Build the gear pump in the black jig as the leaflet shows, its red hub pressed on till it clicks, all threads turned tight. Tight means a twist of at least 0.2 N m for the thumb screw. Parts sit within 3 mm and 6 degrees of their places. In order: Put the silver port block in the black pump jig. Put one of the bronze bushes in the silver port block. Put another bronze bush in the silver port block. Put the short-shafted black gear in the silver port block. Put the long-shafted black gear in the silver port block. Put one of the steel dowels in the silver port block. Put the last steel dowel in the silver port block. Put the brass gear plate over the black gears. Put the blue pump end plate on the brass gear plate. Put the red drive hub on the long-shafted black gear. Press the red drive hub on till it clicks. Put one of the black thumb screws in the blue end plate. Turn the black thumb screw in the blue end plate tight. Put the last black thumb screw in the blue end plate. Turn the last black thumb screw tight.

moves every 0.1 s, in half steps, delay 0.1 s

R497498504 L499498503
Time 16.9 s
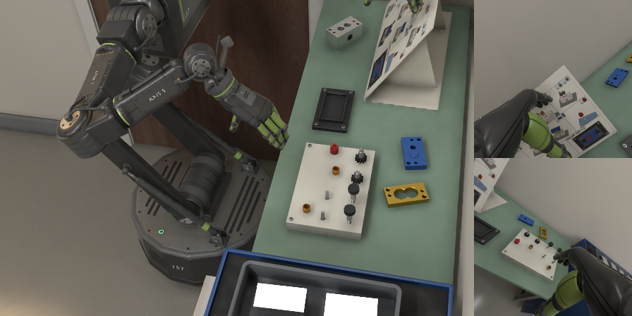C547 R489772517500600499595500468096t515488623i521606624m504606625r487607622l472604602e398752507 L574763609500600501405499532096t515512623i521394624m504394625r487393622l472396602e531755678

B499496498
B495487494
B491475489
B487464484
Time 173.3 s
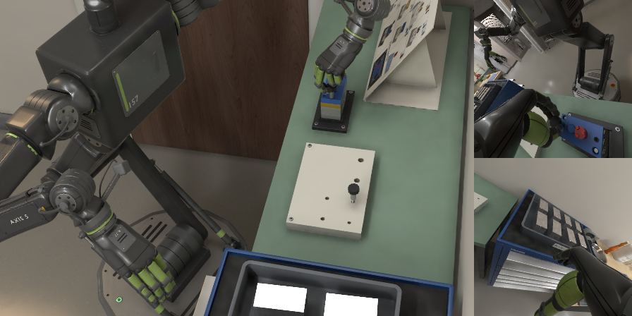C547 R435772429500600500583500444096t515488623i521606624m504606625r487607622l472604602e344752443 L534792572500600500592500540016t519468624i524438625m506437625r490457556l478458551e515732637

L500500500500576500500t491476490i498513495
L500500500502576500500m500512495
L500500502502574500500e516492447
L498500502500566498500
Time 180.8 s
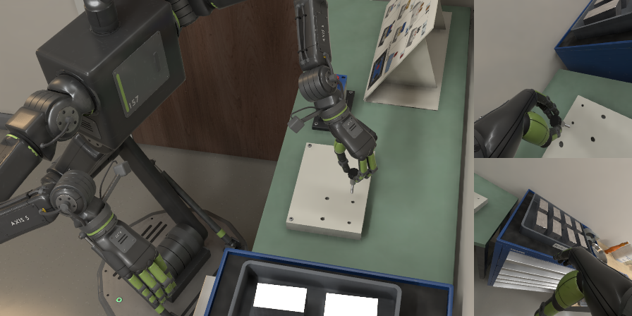C547 R435772429500600500583500444096t515488623i521606624m504606625r487607622l472604602e344752443 L540792510500600501417499556018t515468624i523436625m506435625r490457556l478458551e518716594

L496462596500444500500t501481493i499509497e494476554
L496462598500442500500e488470549
L496464598500440500500e486470547
L497464600500440500500e486478547
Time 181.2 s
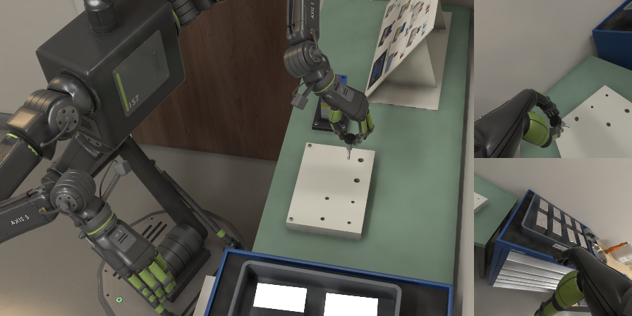C547 R435772429500600500583500444096t515488623i521606624m504606625r487607622l472604602e344752443 L540784530500600500401500515018t515468624i524436625m506434625r490457556l478458551e516710606

L497464600502442500500e492496550
L497464600502442502500e494502550
L499464600500442502500e488494547
L496464598500442500500
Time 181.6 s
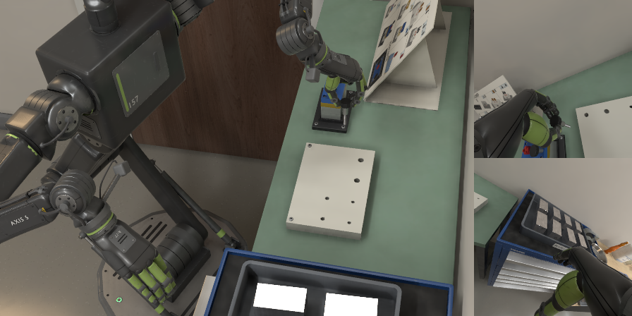C547 R435772429500600500583500444096t515488623i521606624m504606625r487607622l472604602e344752443 L539777549500600500403500478018t515468624i524436625m506434625r490457556l478458551e514709618

L496464598502440500500
L496464598502440502500
L498464598502442502500
L499466600502440502500
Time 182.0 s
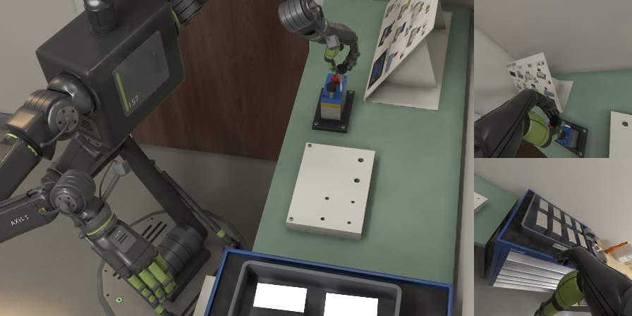C547 R435772429500600500583500444096t515488623i521606624m504606625r487607622l472604602e344752443 L539768572500600500425500434018t515468624i524436625m506434625r490457556l478458551e510709629

L498480596500436502500e484504541
L498500588500436500500e488508535
L499532566502456500500
L500560544
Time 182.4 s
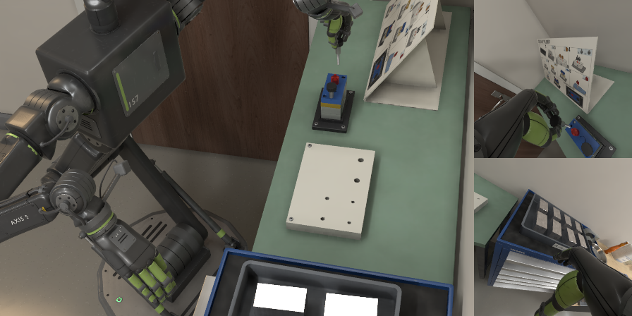C547 R435772429500600500583500444096t515488623i521606624m504606625r487607622l472604602e344752443 L539771588500600500454501411018t515468624i524436625m506434625r490457556l478458551e508712637

L499564522m499512495
L498550508
L498526502
hold
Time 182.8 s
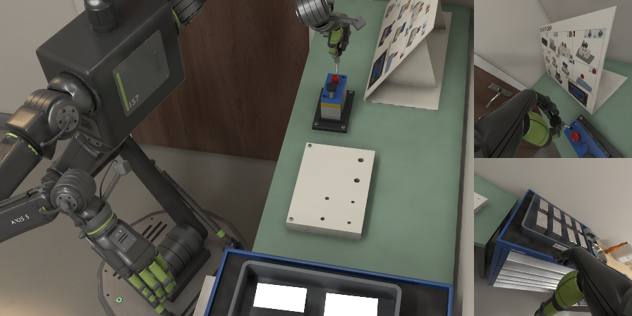C547 R435772429500600500583500444096t515488623i521606624m504606625r487607622l472604602e344752443 L539780590500600501454501411017t515468624i524436625m505435625r490457556l478458551e509717639

L498498500
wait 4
L498498500
hold
hold
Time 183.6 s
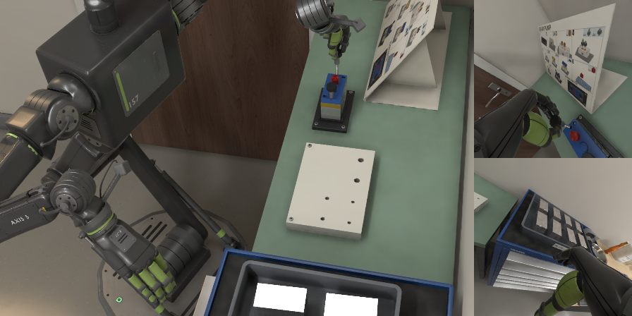C547 R435772429500600500583500444096t515488623i521606624m504606625r487607622l472604602e344752443 L539780590500600501454501411017t515468624i524436625m505435625r490457556l478458551e510716639

hold
L500502500502500502500
L500506500504498504500
L500508500
L500508500502500500500
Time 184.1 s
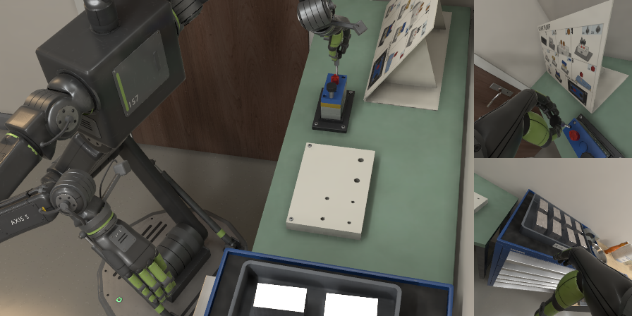C547 R435772429500600500583500444096t515488623i521606624m504606625r487607622l472604602e344752443 L539782589498600503454502411017t515468624i524436625m505435625r490457556l478458551e510716637

L500510502
L498510502
hold
hold
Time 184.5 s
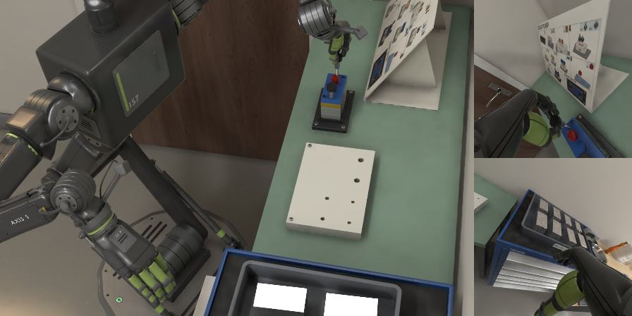C547 R435772429500600500583500444096t515488623i521606624m504606625r487607622l472604602e344752443 L539784589499600504454502411017t515468624i524436625m505435625r490457556l478458551e511717636

hold
L498508502
L498520502
L500526502
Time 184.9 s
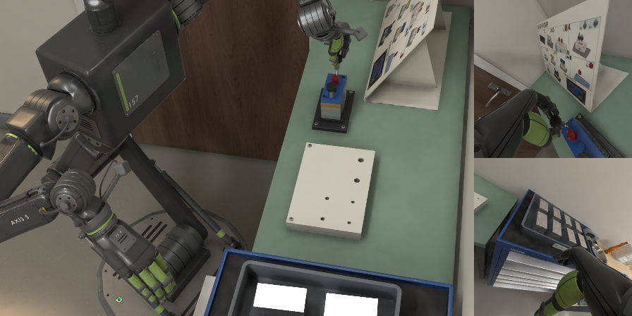C547 R435772429500600500583500444096t515488623i521606624m504606625r487607622l472604602e344752443 L539787589498600504454502411017t515468624i524436625m505435625r490457556l478458551e511718636

L500524502e504502496
L498518502
L498512502
L498506502
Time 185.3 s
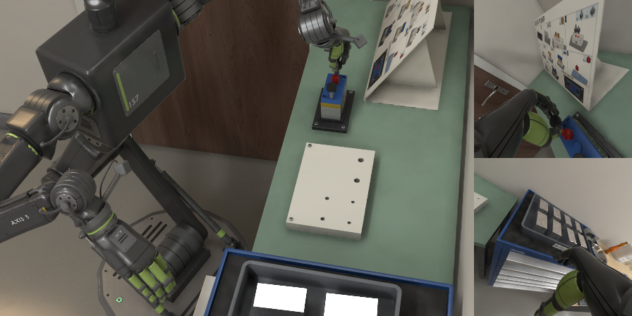C547 R435772429500600500583500444096t515488623i521606624m504606625r487607622l472604602e344752443 L539791589499600504454503411017t515468624i524437625m505435625r490457556l478458551e512719635

Li498507499m501512495
hold
hold
L500504502500526500500t501477492i499510497m499514494
L498504502500558500500t503465483i498516494m499520490r500500501e484530547
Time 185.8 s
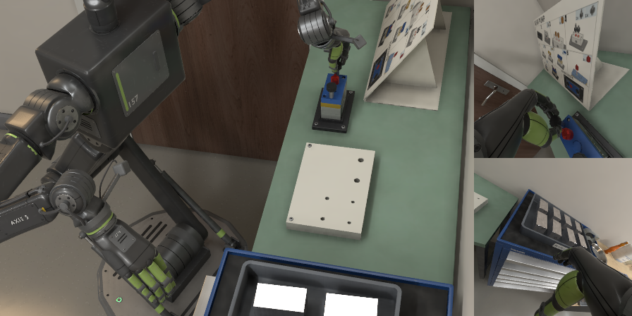C547 R435772429500600500583500444096t515488623i521606624m504606625r487607622l472604602e344752443 L539791589499600504443503418017t515468624i524437625m506435625r490457556l478458551e512719636

L498504502498588502500t504463481i498517493m499521489e470562581
L498504504498606502500t504462481i497517494m499522489e451588606
L498502506500610500500r500500499
L498504504500608498500t504464482i497516494
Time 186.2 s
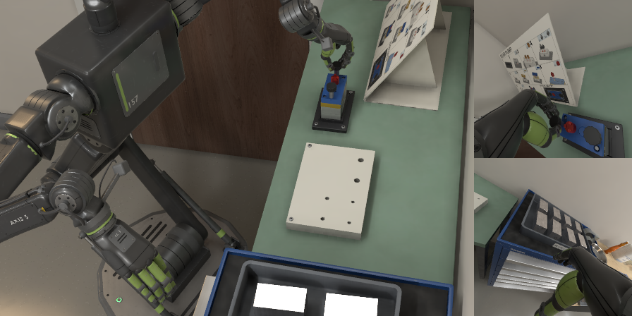C547 R435772429500600500583500444096t515488623i521606624m504606625r487607622l472604602e344752443 L538791589500600503402501480016t515468624i523438625m507435625r490457556l478458551e502734656

L498504504500602498500t504465483i498515494m498520490
L498504504500598498500t504467485i498513495m499519491
L500504504500596498500t503470487i498512496m499518492
L502502504500592500500
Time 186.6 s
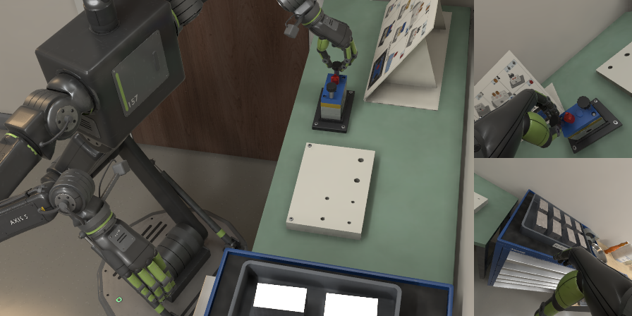C547 R435772430500600500583500444096t515488623i521606624m504606625r487607622l472604602e344752443 L538791590502600502409501542016t516468624i524438625m506435625r490457556l478458551e486749670

L502502504500590500500m499518492
L502504504498588500500t502471488
L502504504498588500500
L502502502500588500500t501471488m500517492
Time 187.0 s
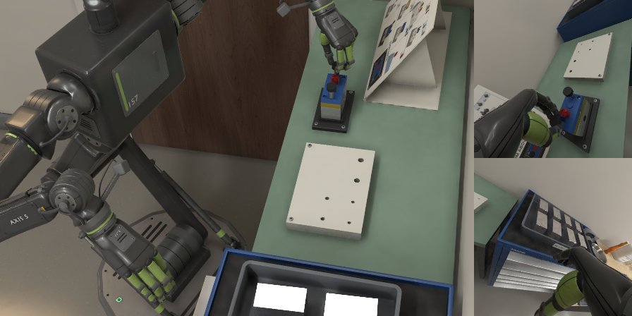C547 R435772429500600500583500444096t515488623i521606624m504606625r487607622l472604602e344752443 L538791590502600500454501589016t516468624i524437625m506436625r490457556l478458551e483751672

L502502502500592500500
L502504502498598500500t501471488i497512496
L502504500498604500500m498516492
L502502500500610500500
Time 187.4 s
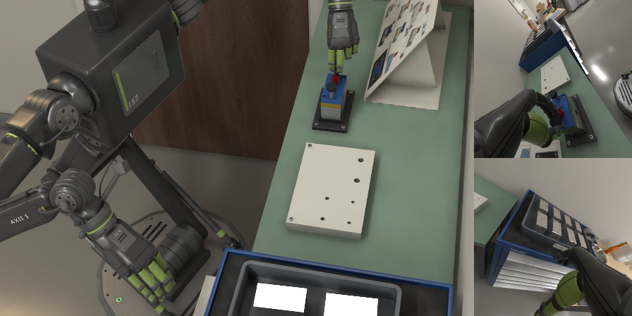C547 R435772430500600499583500444096t515488623i521606624m504606625r487607622l472604602e344752443 L538791591501600498524501597017t516468624i523437625m507436625r490457556l478458551e493743665

L504502498500616500500t501469487m499517492e579446422
L504504496500620500500t501468485i498514495m500518491
L504502496500620498500t501467484
L502504494500620500500e558468407
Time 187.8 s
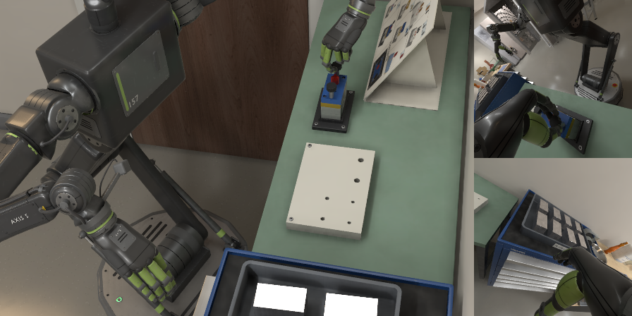C547 R435772430500600499583500444096t515488623i521606624m504606625r487607622l472604602e344752443 L539791591499600498594501535016t517468624i523437625m505436624r490457556l478458551e509734648

L502504494500616500500t501466484i498515495m500519491
L500504494500610500500
L498504494500594500500t500481493i499509498m500511496e524490447
L498504494502572500500t500498500i499501500m499501500
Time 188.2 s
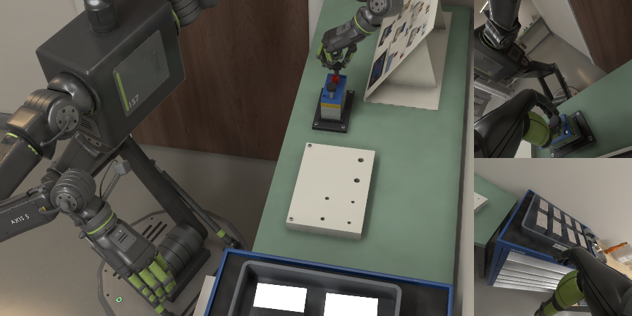C547 R435772429500600499583500444096t515488623i521606624m504606625r487607622l472604602e344752443 L539791590497600498595502468017t517468624i524437625m507436625r490457556l478458551e516730633

L498504496500546500500t499502500i499498500m499498500
L498504498500522500500t498504500i499497500m499496500
Lt498504500i499497500m499496500
hold
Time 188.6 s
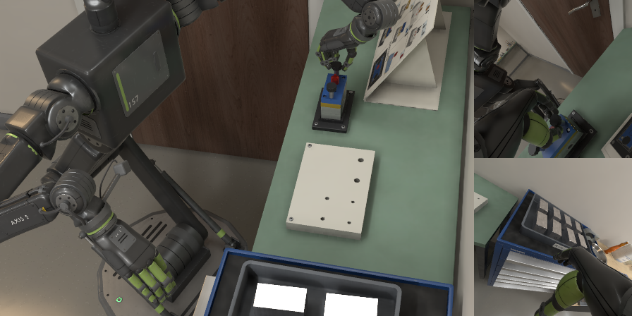C547 R435772429500600500583500444096t515488623i521606624m504606625r487607622l472604602e344752443 L539792590497600500586502449026t517472624i523432626m505432625r490457556l478458551e517729631

L498498500m500501500
L498496502500490500500i500500499
L496490504502468498500
L496490506504440496500e489498525
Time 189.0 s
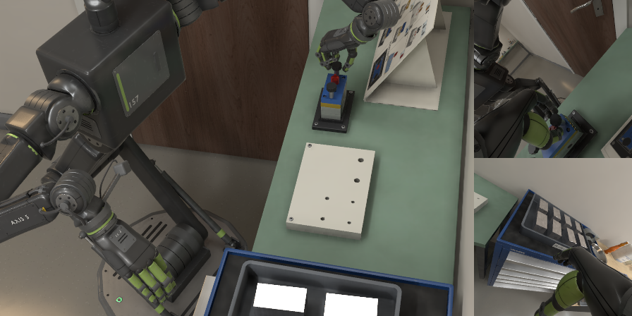C547 R435772429500600500583500444096t515488623i521606624m504606625r487607622l472604602e344752443 L539791590498600500591502458026t517473624i523431625m505433625r490457556l478458551e517730632

L498490504502412496500t500502500m500499500r500502502l500501502e482502541
L498494504500394498500t499502500i501500500m501498500r500501504l500501503e475512557
L498496504498388500500r500503504l501502506
L498498504498388500500t499501500r500501506l501501504
